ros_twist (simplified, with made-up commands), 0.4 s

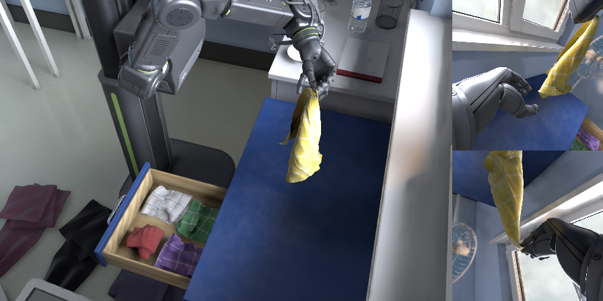R 537 -236 538, 19 -98 4, 67 10 -74, 0, tips 11 40 104, 19 43 106, 2 39 106, -10 38 102, -24 39 92. L 501 -68 364, -28 -78 -56, -94 34 0, 29, tips 13 -18 104, 18 -60 105, 3 -61 105, -10 -60 102, -23 -62 92. Base. Camera 606 -992 1217, -23 60 -77, 95 32 -3

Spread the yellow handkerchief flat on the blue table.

right_twist: {linear: {x: 0.000, y: 0.000, z: 0.000}, angular: {x: 0.00, y: 0.00, z: 0.00}}
right_gripper: {position: 0.000}
right_thumb: {thumb_x: 0.000, thumb_y: 0.000, thumb_z: 0.000}
right_index: {index_x: 0.000, index_y: 0.000, index_z: 0.000}
right_middle: {middle_x: 0.000, middle_y: 0.000, middle_z: 0.000}
right_ring: {ring_x: 0.000, ring_y: 0.000, ring_z: 0.000}
right_little: {little_x: 0.000, little_y: 0.000, little_z: 0.000}
left_twist: {linear: {x: 0.000, y: 0.000, z: 0.000}, angular: {x: 0.00, y: 0.00, z: 0.00}}
left_gripper: {position: 0.029}
left_thumb: {thumb_x: 0.000, thumb_y: 0.000, thumb_z: 0.000}
left_index: {index_x: 0.000, index_y: 0.000, index_z: 0.000}
left_middle: {middle_x: 0.000, middle_y: 0.000, middle_z: 0.000}
left_ring: {ring_x: 0.000, ring_y: 0.000, ring_z: 0.000}
left_little: {little_x: 0.000, little_y: 0.000, little_z: 0.000}
cmd_vel: {linear: {x: 0.000, y: 0.000}, angular: {z: 0.000}}
